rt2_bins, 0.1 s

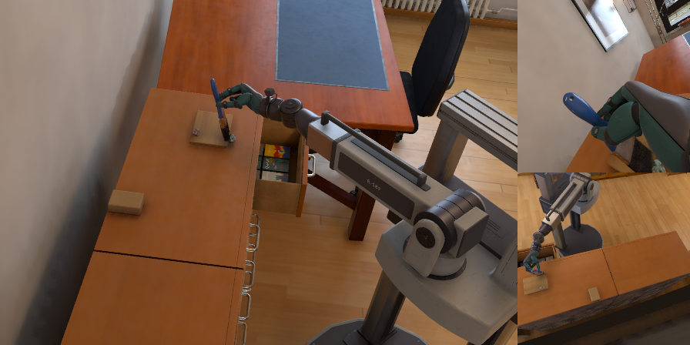R 153 -764 160, 82 -52 -24, -52 -85 3, 17, tips 15 27 125, 20 58 122, 4 59 122, -8 29 71, -17 31 62. Camera 1129 422 1360, -50 -51 -70, -76 64 9

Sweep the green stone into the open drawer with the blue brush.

0 128 128 128 128 128 128 249 128 128 128 128 128 128 128 128 128 128 128 128 128 128 128
